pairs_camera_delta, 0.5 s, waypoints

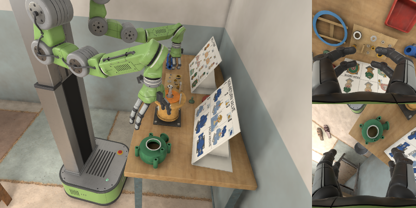R -19 47 792, -5 78 62, 80 -34 49, 126, tips 18 -74 147, 18 74 147, -18 74 147, -18 -74 147. L 122 -251 1429, -5 78 62, -19 -62 76, 40, tips 18 32 134, 18 -25 130, -18 -25 130, -18 25 130. Base. Camera 836, 5 -78 -62

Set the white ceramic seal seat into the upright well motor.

R: position x=+0 y=+0 z=+0 thumb thumb_x=+0 thumb_y=+0 thumb_z=+0 index index_x=+0 index_y=+0 index_z=+0 middle middle_x=+0 middle_y=+0 middle_z=+0 ring ring_x=+0 ring_y=+0 ring_z=+0 | L: position x=-23 y=+110 z=+45 rotation rx=+0.0 ry=+0.4 rz=+0.4 grip=-4 thumb thumb_x=+0 thumb_y=-5 thumb_z=-4 index index_x=+0 index_y=-1 index_z=+1 middle middle_x=+0 middle_y=-1 middle_z=+1 ring ring_x=+0 ring_y=+1 ring_z=+1 | base forward=+0 left=+0 turn_left=+0.0
